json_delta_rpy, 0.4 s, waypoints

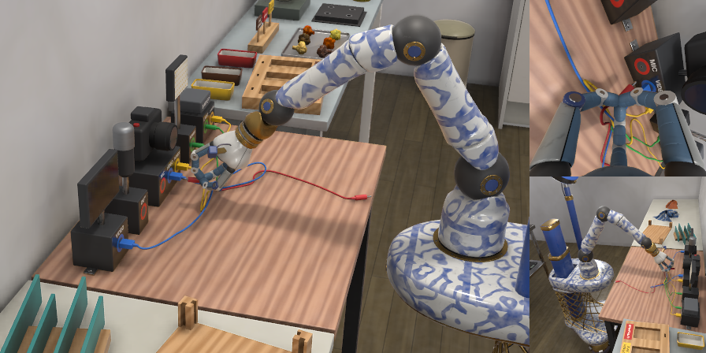R 653 57 63, 64 5 -77, 48 -81 34, 1, tips 0 -5 134, 7 5 131, -8 9 134. Base. Camera 135 1695 989, 20 -86 -47, -97 -24 3

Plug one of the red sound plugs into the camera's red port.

{"arm": {"position": {"x": 35.2, "y": 10.2, "z": -20.3}, "rotation": {"roll": -0.3, "pitch": -0.6, "yaw": -4.6}, "grip": 0.00, "thumb": {"thumb_x": 0.0, "thumb_y": 13.0, "thumb_z": -10.0}, "index": {"index_x": -12.0, "index_y": -8.0, "index_z": -10.0}, "middle": {"middle_x": 14.0, "middle_y": -12.0, "middle_z": -13.0}}}
